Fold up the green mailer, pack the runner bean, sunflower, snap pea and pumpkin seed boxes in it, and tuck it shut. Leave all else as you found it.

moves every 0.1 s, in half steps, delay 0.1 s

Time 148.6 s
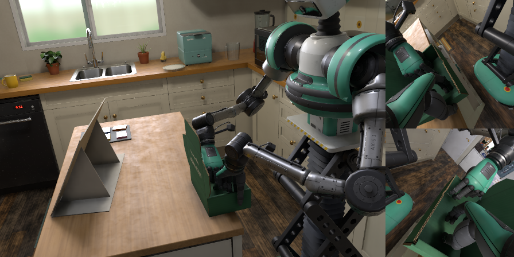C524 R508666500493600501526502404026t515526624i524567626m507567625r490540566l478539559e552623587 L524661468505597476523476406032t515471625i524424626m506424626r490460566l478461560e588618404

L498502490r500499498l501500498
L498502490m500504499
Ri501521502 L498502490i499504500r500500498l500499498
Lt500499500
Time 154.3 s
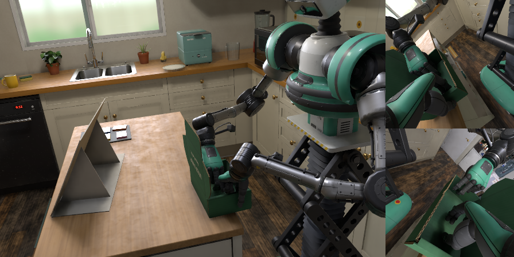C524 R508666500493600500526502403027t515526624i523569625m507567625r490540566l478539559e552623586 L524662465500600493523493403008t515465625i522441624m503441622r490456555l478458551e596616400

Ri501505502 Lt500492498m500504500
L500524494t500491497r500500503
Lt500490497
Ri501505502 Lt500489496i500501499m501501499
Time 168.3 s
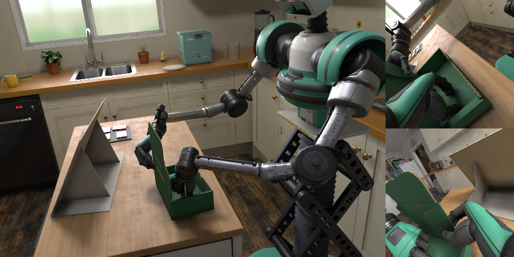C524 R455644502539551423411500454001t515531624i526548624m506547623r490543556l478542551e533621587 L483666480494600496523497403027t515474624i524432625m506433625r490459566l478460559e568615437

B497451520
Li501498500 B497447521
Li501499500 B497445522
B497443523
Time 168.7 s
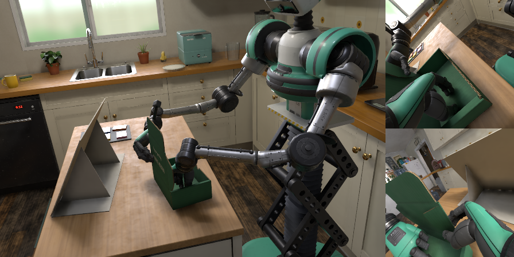C524 R452644516544551426414500449001t515531624i526548624m506547623r490543556l478542551e524621605 L481666495494600495529497404027t515474624i524431625m506433625r490459566l478460559e568615457

B497442524
Ri493487493m498487491 Li500500501 B497440525
B497439525
Li500500501 B497439525
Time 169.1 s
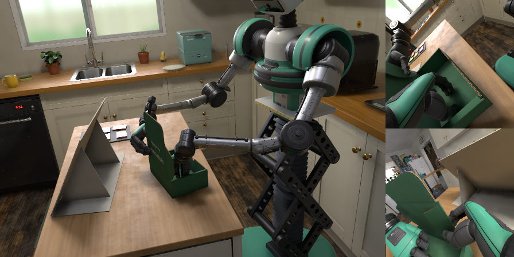C524 R447644530549551430418500443002t515531623i523548624m506547623r490543556l478542551e513621625 L478666512495600495536497407026t515474624i524432626m506433625r490459566l478460559e568615481

B497440524
Li500499500 B497441524
Li500499500 B497443523
B497445522
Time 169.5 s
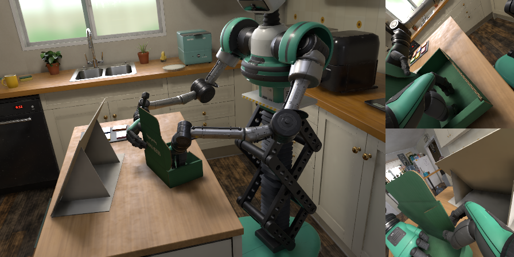C524 R441644544554551433422500437002t515531623i522548624m506547623r490543556l478542551e500621643 L473666528495600494543497410026t515474624i524433626m506433625r490459566l478460559e565615504

Li500499500 B497448521
B498450521
B498454519
B498458517
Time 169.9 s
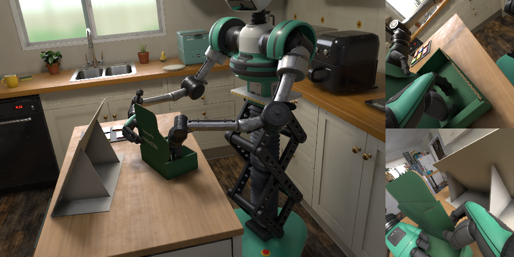C524 R436644556558551437427500432002t515531623i522548624m506547623r490543556l478542551e488621658 L469666542495600494548497412026t515474624i524433625m506433625r490459566l478460559e562615523

Ri497487494m498486490 B497462515
R500502500500500500500 B498467514
R500502500 B498472512
B499477509
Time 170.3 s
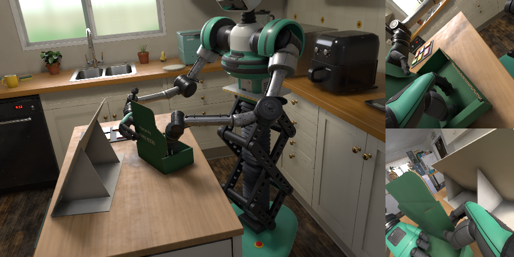C524 R432644564561550439429500429001t515531624i524548624m506547623r490543556l478542551e480621668 L465666551496600494552497415026t515474624i524433625m506433625r490459566l478460559e559615536

B499482507
B499488505
B499494503
hold
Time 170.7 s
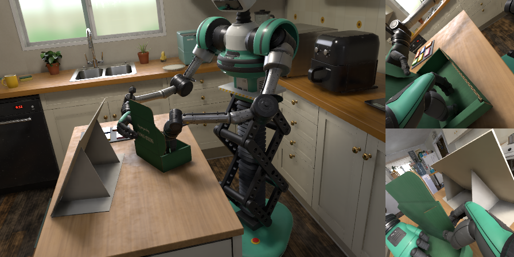C524 R430644567562550440430500428001t515531624i524548624m506547623r490543556l478542551e476621672 L463666555496600494553497415026t515474624i523433625m506433625r490459566l478460559e558615541

hold
hold
hold
hold
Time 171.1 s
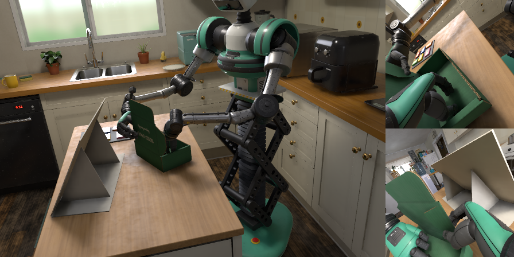C524 R430644567562550440430500428001t515531624i524548624m506546622r490543556l478542551e476621672 L464666554496600494553497415026t515474624i524432625m506433625r490459566l478460559e558615541

R500500500t499516495i497494497m499492495 L500508500
Rt500499500i500499500m500499500 L500514500i501500500
Ri500501500m500501500
Rt500499500i501502500m499502500
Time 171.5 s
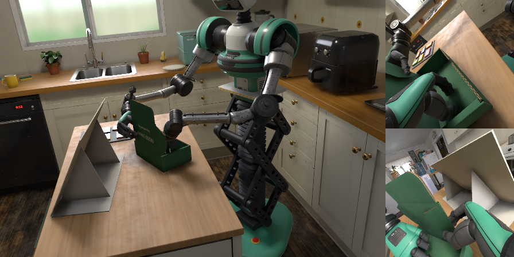C524 R430644567562551440430500428005t515528624i524549625m506547623r490543556l478542551e476621672 L463666555495600494553498415026t515474624i524434625m506433625r490459566l478460559e557615541

R499500499t500499499i501503500m500502499
R496500502t500499500i500503500m500503500 Li500498501
R486496515t500494500i501515501m500514501r500500503l501498502
R474492531t499489500i500518501m500518502r500499504l500499503 Li500498502
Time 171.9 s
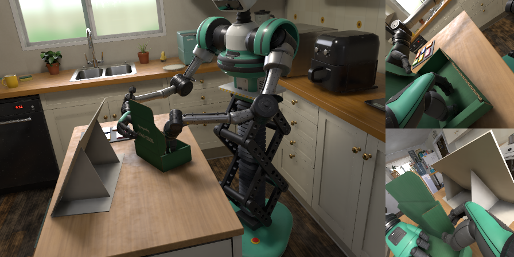C524 R429643568562551440431500428014t515525624i525554625m506552623r490543556l478542552e476621672 L463666555495600495553498415026t515474624i524434625m506433625r490459566l478460559e557615541

R463490545507500507500t499483500i500517501m500519502r500498507l501498505 Li500497502
R458492556513500515500t500481500i499520500m500521502l500499504
R457492564518498522500t500489500i499516500m500518501r499500504
R458496565522494526500t500497500r500500502l500500502
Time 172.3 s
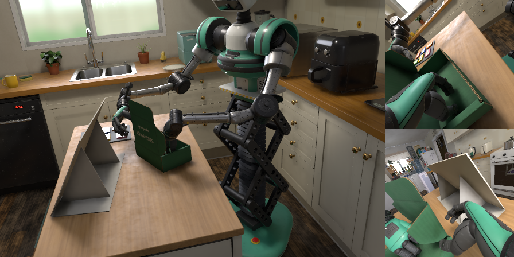C524 R421642580557561445431499428058t515506624i525579626m506578626r490541563l478540557e472618679 L463666555495600495553498415025t515474624i523434626m506433625r490459566l478460559e557615541

R462500563521488528500t500503500r500500502 Li501496501
R468504560515482528500t500504500i499502500l500500502 L501514496i501495501
R472508559511478527500r500500502
R475508556509474525500r500499501
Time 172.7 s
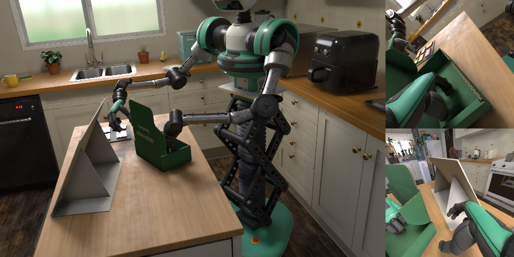C524 R413643595548578460441495420060t515509624i524584626m506584625r490541565l478540559e468614686 L463666555495600495553498415026t515474624i524434626m506433625r490459566l478460559e557615541

R475508556509474525500l501500501
R475508556509474525500 Li500495501
R475510556509474525500
R475510556509474525500
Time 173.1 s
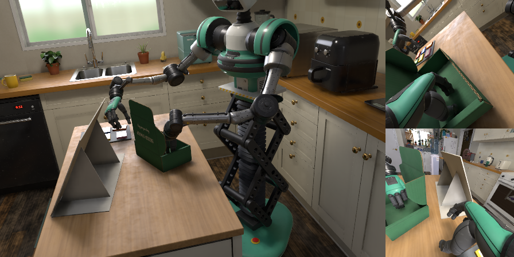C524 R408645608539588474459491409060t515509624i523584626m506584625r490540566l479540559e466610689 L463666555495600495553498415026t515474624i524434625m506433625r490459566l478460559e557615541

R475508556509474525500
R478510556509474525500 Li501494501
R478510556509474525500
R476510557509474525500
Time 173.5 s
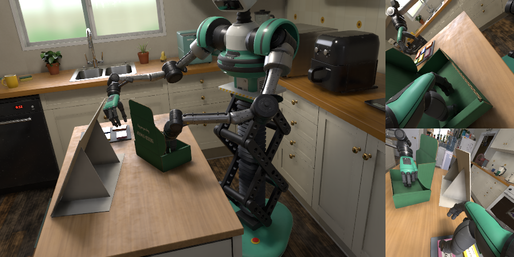C524 R403647621525596486480491402060t515509624i523584626m506584625r490540566l479540559e464607693 L463666555495600495553498415026t515474624i524433625m506433625r490459566l478460559e557615541

R476510557509476525500
R478512559509476525500
R475514562509474525500
R470516567511476524500
